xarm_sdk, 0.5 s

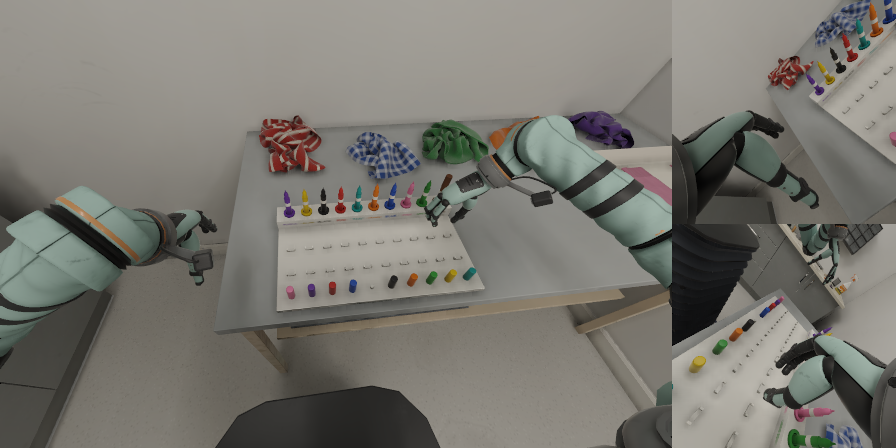R 461 -292 124, 1 -1 -100, 4 100 -1, 30, tips 13 18 105, 20 61 105, 6 61 106. L 399 169 177, 0 0 -100, -100 0 0, 81, tips 13 10 103, 18 -89 104, 3 -90 105. Base. Camera 151 -12 540, 61 -9 -79, -13 -99 2
right.set_servo_cartesian([461.0, -291.9, 123.7, -179.6, 0.8, 177.5])
right.set_gripper_position(317)
right.move_thumb(13.0, 18.1, 104.8)
right.move_index(19.6, 60.8, 105.5)
right.move_middle(5.5, 60.7, 105.7)
left.set_servo_cartesian([399.4, 168.9, 177.4, 179.7, 0.0, -89.9])
left.set_gripper_position(850)
left.move_thumb(12.7, 10.3, 103.3)
left.move_index(17.8, -89.1, 104.2)
left.move_middle(3.4, -89.6, 105.2)
base.move(0.0, 0.0, 0.0)

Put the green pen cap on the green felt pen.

right.set_servo_cartesian([374.0, -262.0, 70.6, -180.0, 0.1, 177.6])
right.set_gripper_position(320)
right.move_thumb(12.8, 18.2, 104.9)
right.move_middle(5.5, 60.3, 105.6)
left.set_servo_cartesian([399.1, 169.1, 177.4, 179.8, 0.0, -89.9])
base.move(0.2, 0.0, 0.0)
